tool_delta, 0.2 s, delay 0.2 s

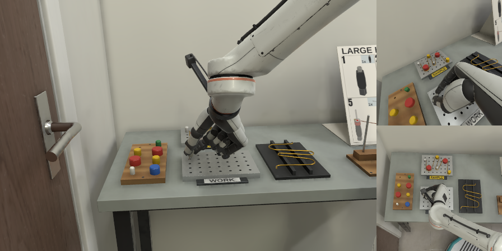R 5 334 760, -58 76 28, 67 26 70, 0, tips 22 51 176, 23 80 178, 9 64 89, -14 61 80, -31 60 72. Camera 1196, -1 33 94, 100 3 0

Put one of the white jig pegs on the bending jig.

R497491506477501483501t500507498i501493498m500500500r500500500l501500500
